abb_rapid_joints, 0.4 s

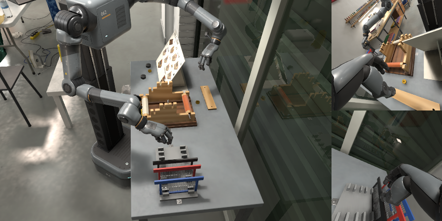R joints -2 18 -5 101 28 -43 -9, 587 -269 198, 29 12 -95, 92 22 31, 26, tips 17 26 124, 25 68 124, 6 68 125, -13 40 67. L joints 33 70 -44 86 119 -71 -94, 516 327 247, 8 -9 -99, 16 98 -8, 52, tips 17 -12 124, 27 -81 125, 6 -81 125, -13 -40 66. Torso joints 879. Base. Camera 972 -886 1105, -37 61 -70, 85 52 0
T_ROB_R: MoveAbsJ [-1.8,18.3,-5.4,101.0,28.3,-42.7,-8.7], vmax, fine, tool0;
T_ROB_R: g_MoveTo 26.0;
T_ROB_R: Set_thumb [16.5,25.6,123.7];
T_ROB_R: Set_index [25.4,68.0,124.4];
T_ROB_R: Set_middle [5.6,68.1,124.8];
T_ROB_R: Set_ring [-13.1,40.1,66.6];
T_ROB_L: MoveAbsJ [33.3,70.4,-43.7,85.7,119.2,-71.1,-94.1], vmax, fine, tool0;
T_ROB_L: g_MoveTo 52.1;
T_ROB_L: Set_thumb [16.8,-12.4,123.6];
T_ROB_L: Set_index [26.7,-81.2,124.7];
T_ROB_L: Set_middle [5.6,-80.9,124.7];
T_ROB_L: Set_ring [-13.1,-40.2,66.2];
Set_torso [879.0];
Set_base [0.0,0.0,0.0];

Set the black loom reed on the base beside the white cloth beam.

T_ROB_R: MoveAbsJ [1.0,9.7,-3.4,95.1,9.7,-42.9,9.9], vmax, fine, tool0;
T_ROB_R: Set_thumb [16.8,25.3,124.0];
T_ROB_R: Set_index [25.1,67.7,124.8];
T_ROB_R: Set_middle [5.6,68.3,124.9];
T_ROB_R: Set_ring [-13.3,39.9,66.2];
T_ROB_L: MoveAbsJ [33.3,70.2,-43.8,85.5,119.2,-71.3,-94.3], vmax, fine, tool0;
T_ROB_L: g_MoveTo 51.9;
T_ROB_L: Set_thumb [16.7,-12.6,123.7];
T_ROB_L: Set_index [26.7,-81.4,124.7];
T_ROB_L: Set_middle [5.6,-80.8,124.7];
T_ROB_L: Set_ring [-13.4,-40.2,65.6];
Set_torso [880.4];
